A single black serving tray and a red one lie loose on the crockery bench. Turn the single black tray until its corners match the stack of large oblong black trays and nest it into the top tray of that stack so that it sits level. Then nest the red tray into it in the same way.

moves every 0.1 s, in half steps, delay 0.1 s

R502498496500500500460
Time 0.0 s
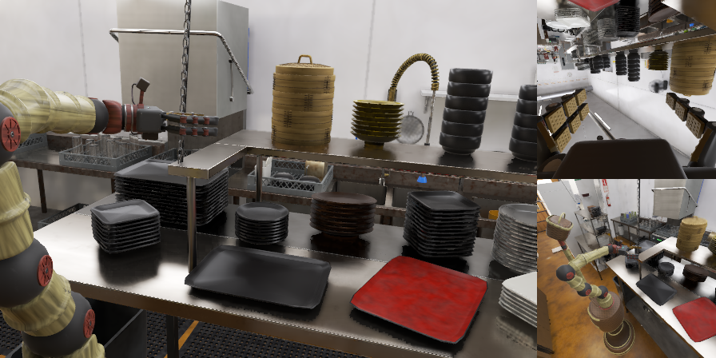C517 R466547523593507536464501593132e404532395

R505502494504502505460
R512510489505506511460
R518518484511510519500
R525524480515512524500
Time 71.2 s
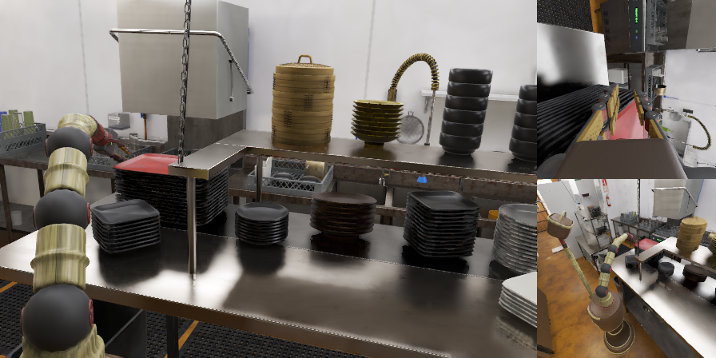C517 R362610682522556580515417554028e377566524

hold
R501492494
R495484494
R491464484
R488444474
R493432453494500502500
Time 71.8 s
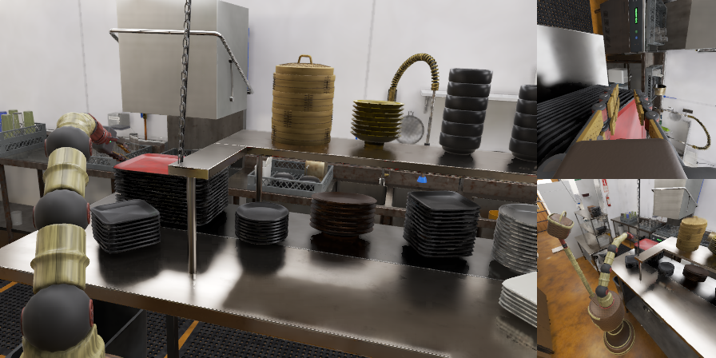C517 R361608681523556580515417554028e376565524

R499434434486500505500
R505434422482500506500
R508438415480500507500
R511446413479500505500
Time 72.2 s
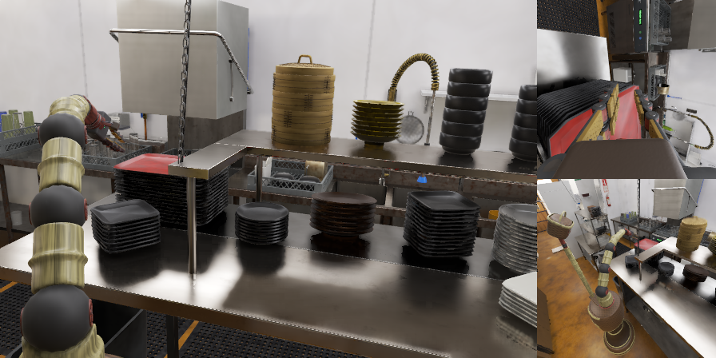C517 R359594669521562575517422560028e377555515

R515452412479500505500
R522460412479500505500
R528466416479500505500
R529474427482500506500
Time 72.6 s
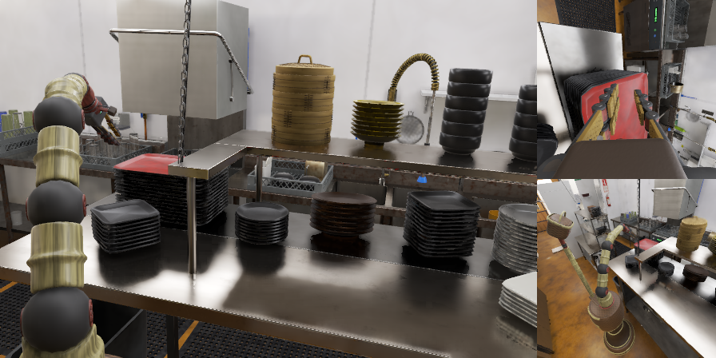C517 R362584651518573566520431570028e381544504

R523482444485500503500
R514492468
hold
hold
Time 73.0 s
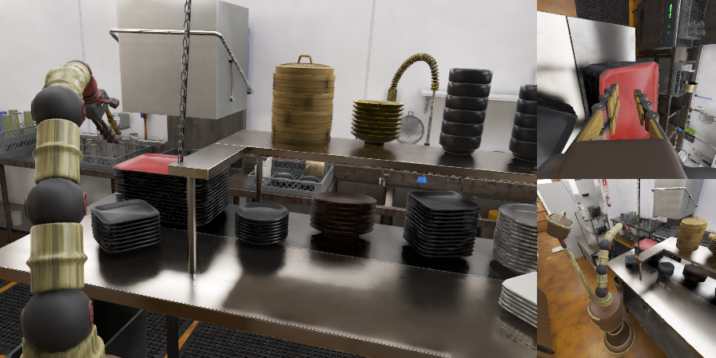C517 R366581639516579559521439576028e384539498

hold
hold
hold
hold
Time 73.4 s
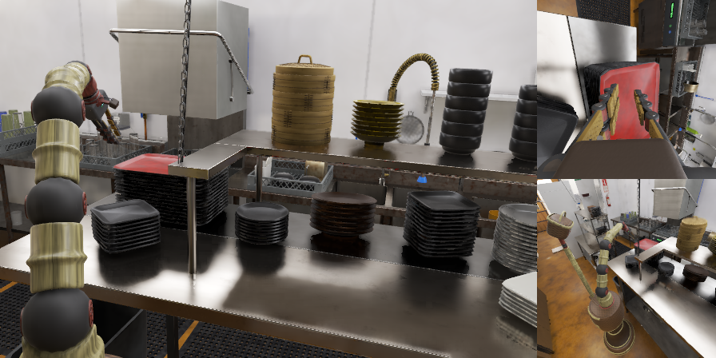C517 R365581640516579559521439576028e384539498

R504496495
hold
hold
hold
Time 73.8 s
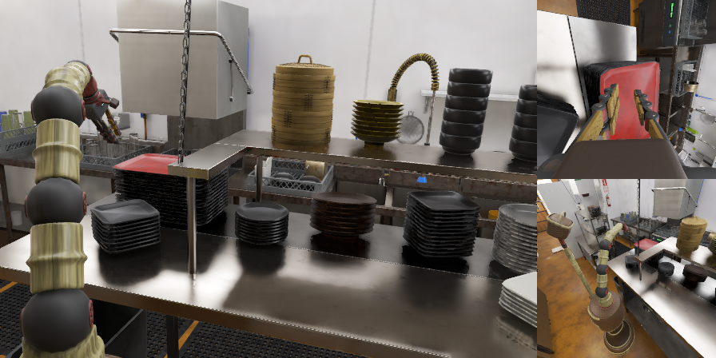C517 R366581639516579559521439576028e384539498

hold
hold
hold
hold
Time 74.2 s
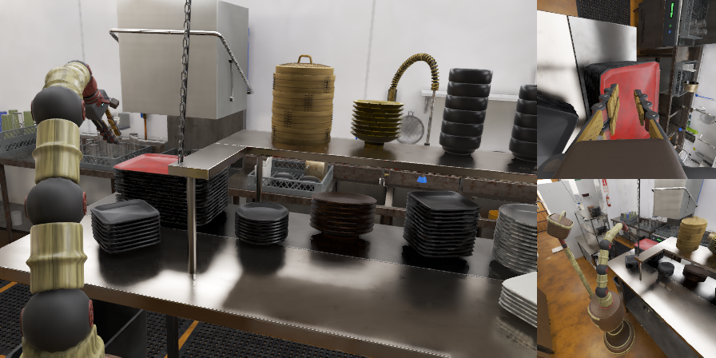C517 R366581639516579559521439576028e385539498

hold
hold
hold
hold
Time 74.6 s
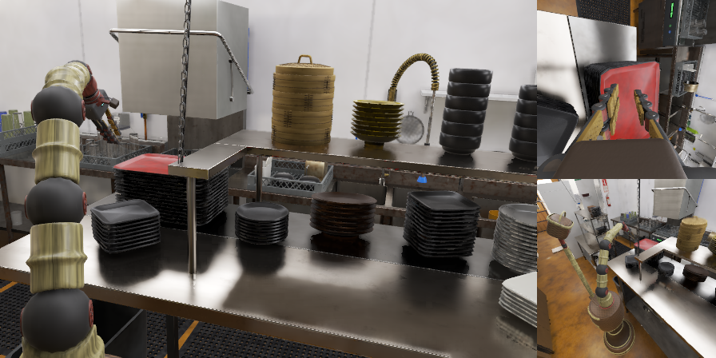C517 R366581639516579559521439576028e385539498

done
